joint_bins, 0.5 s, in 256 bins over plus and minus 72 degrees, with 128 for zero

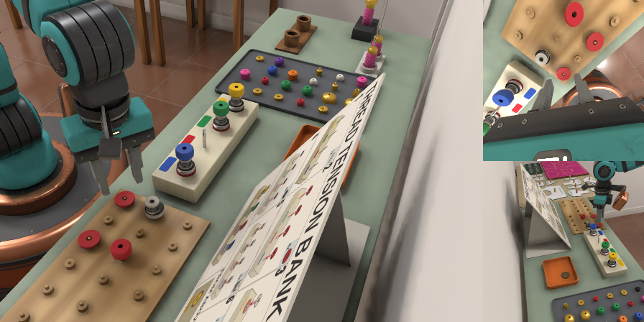R joints 1 -1 111 0 70 -166, 630 -9 60, 0 0 -100, -26 -97 0, 41. Camera 1079 -226 536, -50 54 -68, 72 70 2

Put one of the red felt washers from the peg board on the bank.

128 130 132 128 123 128 94
